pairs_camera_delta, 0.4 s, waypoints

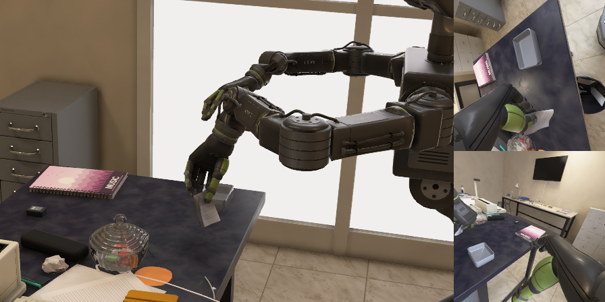R 5 -81 2001, -16 96 -22, -93 -22 -29, 96, tips 15 -12 123, 21 106 124, 4 106 125, -13 107 122, -28 104 102. L -45 104 1664, -22 92 -33, 45 -21 -87, 0, tips 15 -37 125, 20 -51 126, 5 -49 126, -13 -47 122, -28 -49 109. Camera 756, 4 -94 -35

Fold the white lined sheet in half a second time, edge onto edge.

L: position x=+2 y=+4 z=-1 rotation rx=-11.6 ry=+6.1 rz=+6.1 thumb thumb_x=+2 thumb_y=-20 thumb_z=-8 index index_x=+0 index_y=+13 index_z=-6 middle middle_x=+0 middle_y=+6 middle_z=-3 ring ring_x=+0 ring_y=+0 ring_z=+0 little little_x=+0 little_y=+0 little_z=+0
